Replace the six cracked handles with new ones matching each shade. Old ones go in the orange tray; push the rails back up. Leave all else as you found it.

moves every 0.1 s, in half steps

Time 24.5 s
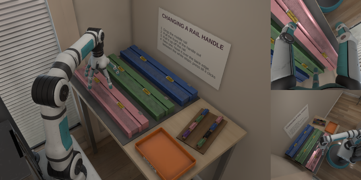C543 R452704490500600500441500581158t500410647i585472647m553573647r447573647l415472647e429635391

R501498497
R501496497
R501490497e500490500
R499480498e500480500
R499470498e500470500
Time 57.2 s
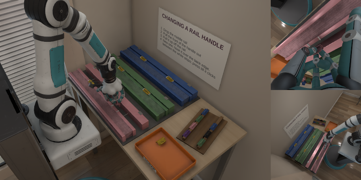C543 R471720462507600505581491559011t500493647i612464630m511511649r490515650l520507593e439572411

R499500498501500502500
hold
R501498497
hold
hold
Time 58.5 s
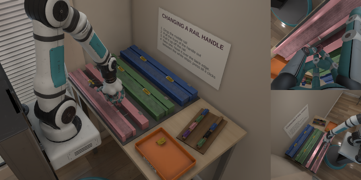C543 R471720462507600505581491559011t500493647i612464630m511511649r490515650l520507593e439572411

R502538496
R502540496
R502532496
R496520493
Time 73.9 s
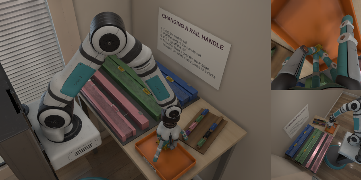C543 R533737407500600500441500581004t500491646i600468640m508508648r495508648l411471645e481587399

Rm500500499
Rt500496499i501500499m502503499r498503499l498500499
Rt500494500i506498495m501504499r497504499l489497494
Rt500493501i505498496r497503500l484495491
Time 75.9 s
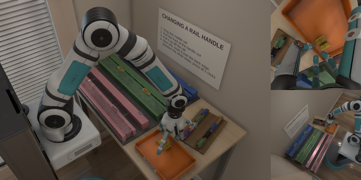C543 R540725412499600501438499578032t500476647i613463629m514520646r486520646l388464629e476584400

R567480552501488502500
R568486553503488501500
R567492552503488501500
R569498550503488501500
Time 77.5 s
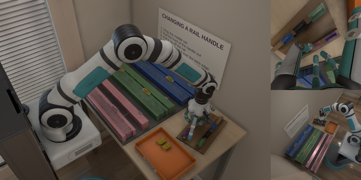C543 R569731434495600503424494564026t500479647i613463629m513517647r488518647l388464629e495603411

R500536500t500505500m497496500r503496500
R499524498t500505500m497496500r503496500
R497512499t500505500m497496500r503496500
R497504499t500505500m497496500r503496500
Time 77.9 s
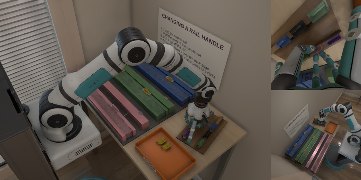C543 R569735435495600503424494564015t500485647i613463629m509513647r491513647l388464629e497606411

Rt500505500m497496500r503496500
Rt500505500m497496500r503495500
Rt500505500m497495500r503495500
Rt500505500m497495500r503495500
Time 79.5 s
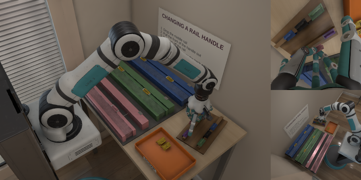C543 R568724435496600503424495564002t500493646i597468641m506507647r494508647l401468640e493600410

Ri493502504l507502504
Rl507502504
Ri495502502l506502503
R496496501500502500500
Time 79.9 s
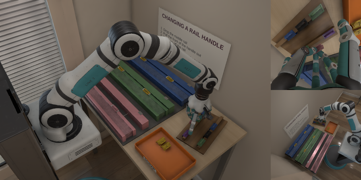C543 R568724435495600503424494565002t500493646i590471644m507507647r494508647l409470644e492600410

R476490511500510500500
R454484525499518498500
R431480541499526498500
R415482549500532500500
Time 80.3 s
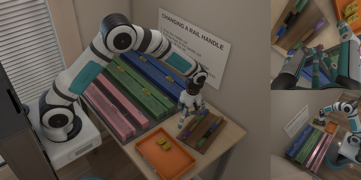C543 R557720442497600503435495576002t500493646i589471645m507507647r494508647l410471645e486594412

R408484553500534500500
R408488553500534500500
R408490553500534500500m494490493r510489491l501500501
R410492552500534500500
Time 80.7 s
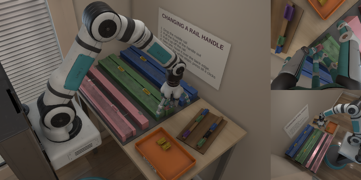C543 R537718453498600503456496590002t500493646i589471645m507507647r495508647l410471645e474586416

R410492552500534500500
R408492553500534500500
R408494553502534499500
R410496552503534501500
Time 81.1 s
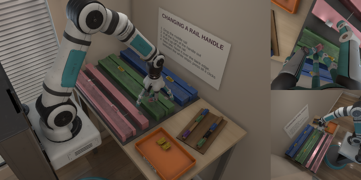C543 R517717465501600504480496598002t500493646i589471645m507507647r495508647l411471646e463581419

R409496550501534502500
R410496552501534502500
R410496552503534501500
R410496552503534501500
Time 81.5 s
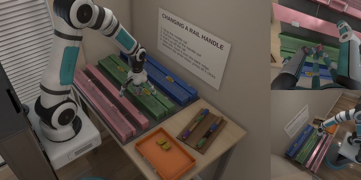C543 R498717477502600504506496600002t500493646i589471645m507507647r495508647l411471646e454578422

R409498550503534501500
R410498552503534501500m494490494r510488490
R410498552503532501500
R410498552501534502500
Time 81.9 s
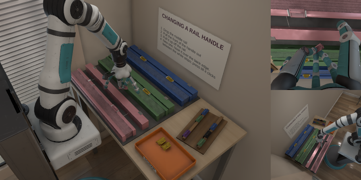C543 R478717489503600505530495595002t500493646i589471645m507507648r495508647l411471646e446578425

R410500552501534502500
R410500552503534501500
R409500550504534499500
R409502550503534501500
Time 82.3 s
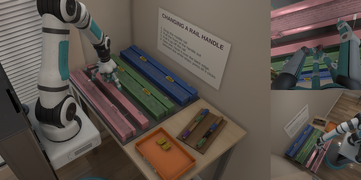C543 R461717499505600505551493586002t500493646i589471645m507507648r495508647l411471646e439579430

R410504552503534501500
R411504551503534501500
R418504547504534502500
R426506541504532502500
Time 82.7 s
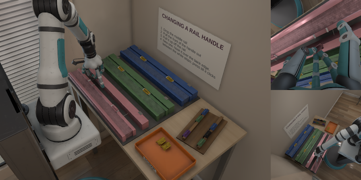C543 R440719512506600505573492568002t500493646i589471645m507507648r495508647l411471646e432582437

R448506530503526501500
R466504518503520501500
R483502507
hold
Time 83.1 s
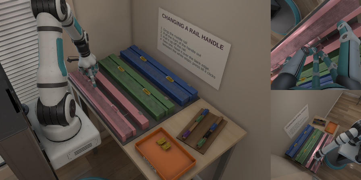C543 R433720515507600505580491559002t500493646i589471645m507507648r495508647l411471646e428584441

R499498498
Rt501512492m495491494r510487489
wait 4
R502498496
Rt501512493
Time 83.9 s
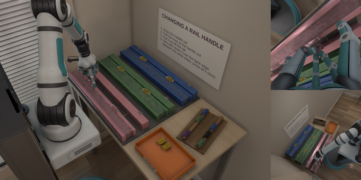C543 R433720515507600505580492559001t500493646i589471645m507507647r495507647l411471646e428584441

hold
hold
R501516494t501512493m495492495
R503532493t501512493
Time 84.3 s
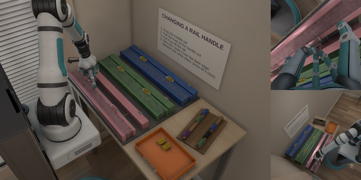C543 R433722515507600505580492559001t500493646i589471645m507507647r495507647l411471646e428584441

R503538493t501512493
R499530496t501512493
R496520493t501512493
R492510491t501513493
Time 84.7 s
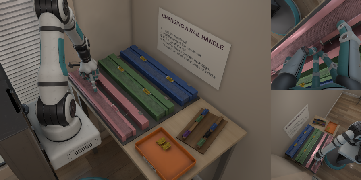C543 R433728514507600505580492559001t500493646i589471645m507507647r495508647l411471646e428587445

R488504489t501513492
R485500488t501512492
R489502490t502512492
R497508495t502512493
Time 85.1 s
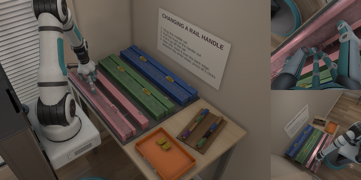C543 R431729513507600506580491559001t500493646i589471645m507508647r495508646l411471646e427587445

R501516497t502512493m496492496
R501524497t502512493m496493496
R501534497t500513492m491490492r507490493
R501542497
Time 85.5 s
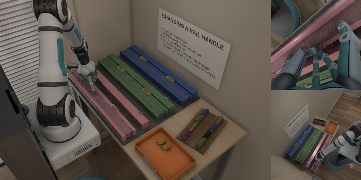C543 R431730513507600507580491559001t500494646i589471645m507508647r495508646l411471646e427587446

R501542497
hold
hold
R501522497
R499506496
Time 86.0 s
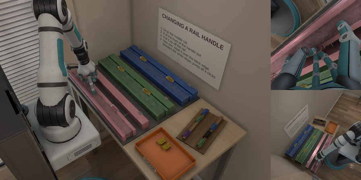C543 R431730513507600506580491559001t500494645i589471645m507508647r495508646l411471646e427588446

R499498496
R499492496
hold
hold
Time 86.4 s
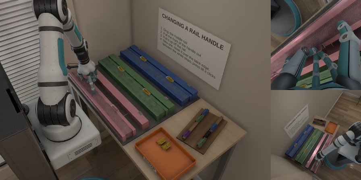C543 R431729513507600505580491559002t500494646i589471645m507509647r495509647l411471646e427587445

R507496503t500515490i502499500m489485490r509485490l499500499
R514500507t500525480i503499499m484477481r515478481l497499498
R524500515t500533470m480474474r519474475
R534500523t500534469i499500500l499500500
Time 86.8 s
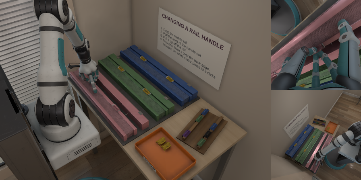C543 R433730514506600505580492559000t500493646i591470644m506506647r495506646l409470644e428588446

R535500525l501501501
R533498521t500533470l502501501
R524498515
R517498511
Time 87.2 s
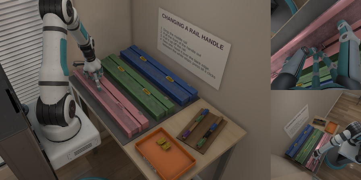C543 R438730518506600505580492559000t500493646i590471645m506506647r495506646l410471645e431589448

R511498505
hold
Ri499500501r518476476
hold
Rt500527479m484481482r514481483
R503498501t500510494i500500499m494493495r505493495
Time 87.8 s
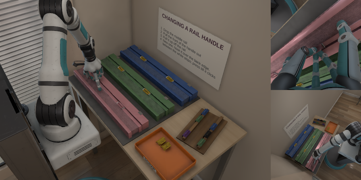C543 R438730518506600505580492559000t500493646i589471645m506506647r495506646l411471645e431590449

R498498497t500499500m500501500r500501500
R497500495i501500499
Rm500500499r500500499
Rt500499499m500500499r500500499
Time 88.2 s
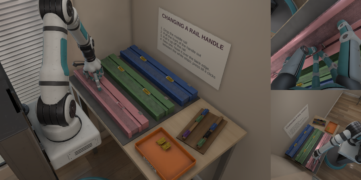C543 R438730518507600505580491559004t500491646i590471644m508509647r494509647l411471645e431589448

Rt500497499m501501499r499501499
Rt500495499m502502499r498502499
Rt500496501i504499498l496499498
Rt500498501m502502500r499501500
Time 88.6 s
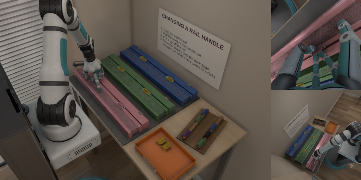C543 R438730518507600505580492559011t500486646i592470644m509510646r493511646l409471644e430589448

hold
R499486498t500496500i511496494m503505501r497503501l489496493
R501466497t500492500i514495491m506509500r495506500l486495491
R513452506t500490500i514495490m505509500r494508500l485495490
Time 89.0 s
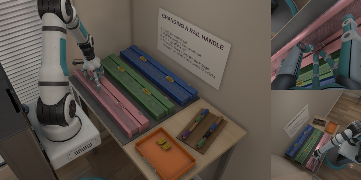C543 R438725518507600505580492559022t500481646i603466637m512516646r490514646l397467637e430588446

R534452523i510497492m503506500l490497492
R558462541i507498494r497504501l493498494
R575472556
R584482562
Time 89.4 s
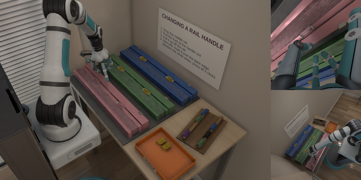C543 R451718528506600505580492559032t500476646i611464630m514520646r486519647l391465633e435588447

R587490563
R583496558i501500499l496499496
R576502553
R561506541
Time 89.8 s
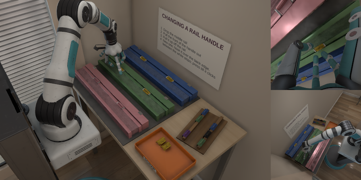C543 R469718541506600505580492559032t500476646i612464629m514520646r486519647l390465632e443597455

R539508527l498499498
R522506515
hold
R503500498l496499496
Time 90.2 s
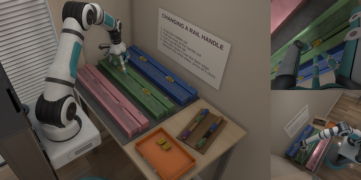C543 R473720544506600505580492559032t500476646i613464629m514520646r486519647l391465632e446602458

R501498497
hold
hold
R501518497t500503500m498497500r502497500l497499497
R502540496t500505500m498496500r503496500
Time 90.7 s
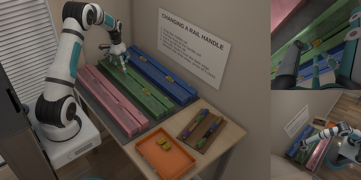C543 R473721544507600505580492559032t500476646i613464629m514520646r486519647l390465632e446602458

R502544496m497496500r503496500
R501532497t500505500m497496500r503496500
R499518498t500505500m497496500r503496500
R499510496m497496500r503495500
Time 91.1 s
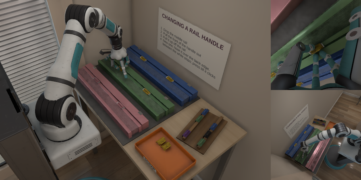C543 R473729544507600505580492559020t500483646i613464629m511515647r489514647l390465632e447606461

R499504496t500505500m497496500r504495500
Rt500505500m497496500r503496500
Rt500505500m497496500r503496500
Rt500505500m497496500r503496500
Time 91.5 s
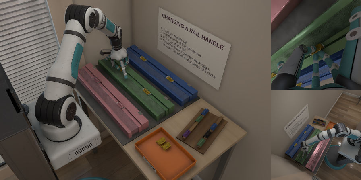C543 R474729544507600506580491559009t500488647i613464629m508511647r493509647l390465632e447606461

Rt500505500m497496500r504496501
Rt500500499m497496500r505495502
Rt500499499m496494501r503497500
Rt500508496i500500501m492491499r506494495
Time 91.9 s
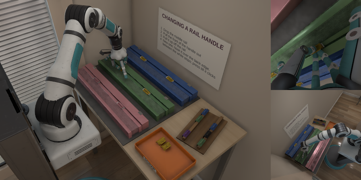C543 R474729544507600506580491559003t500489647i613464629m507508648r495505650l390465632e447606461

R498506497t500523486i497501503m487485486r513484485l500499500
Rt500534474i495502505m481478474r520475473l503500502
Rt500536469i494502505m480475469r522472470l506501504
Rt500534470i494502505m480475471l507502505
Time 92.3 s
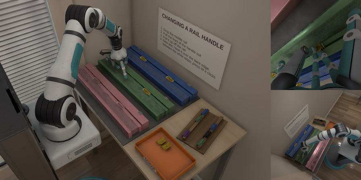C543 R474729544507600506580491559000t500492646i609465633m506505647r495505648l393465634e447606461

R493502493t500533471i494502505m480475472l506502505
R485502488i494502505l506502504
R474502479t500532472i494502504l506502504
R465502473i494502504l505502503
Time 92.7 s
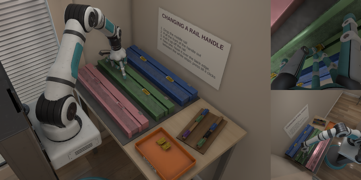C543 R473729543507600506580491559000t500493645i603467638m506506648r495506648l400467639e446605460

R464502471i494502504l506502504
R469502475i493502504l506502503
R475502480
R483502485
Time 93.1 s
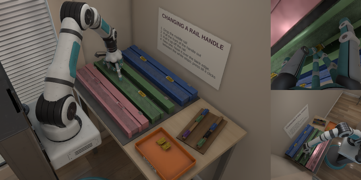C543 R467729539508600506580490559000t500493645i594470643m506506647r495506648l408470644e443602459

Ri497501501r520470470l503501501
hold
Rt500531473i497501501
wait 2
R497498495
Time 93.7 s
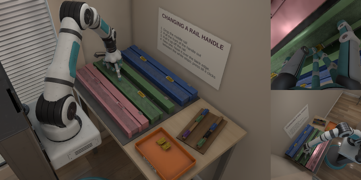C543 R466729539508600506580491559000t500493645i590471645m506506647r495506648l410470644e443601458

R499492498
R499486498
R498482497i499500501m481474473r520469469
R498480497
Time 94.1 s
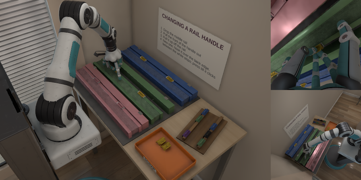C543 R466727539507600506580491559000t500493646i590471645m506506647r495506648l410470644e443601458

R499492496
hold
hold
R501498497
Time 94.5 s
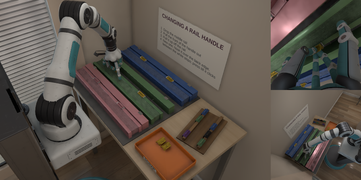C543 R466727539507600505580491559000t500493646i589471645m506506647r495506648l410470644e443601458

R502502499
R506502501
R509500503
R509496503
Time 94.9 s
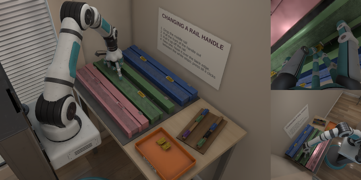C543 R468728540507600505580492559000t500493646i589471645m506506647r496506648l410470644e444602458

R507488503
R503470501t501531473r520469468
R498454497
R497458495
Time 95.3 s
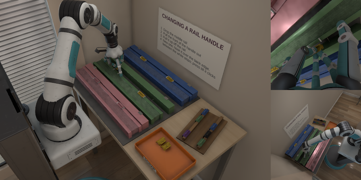C543 R468721540507600506580491559000t500493646i589471645m506506647r496506648l410470644e444599457

R498472497
R501488497
Rt501532473m482475474r519468468
hold
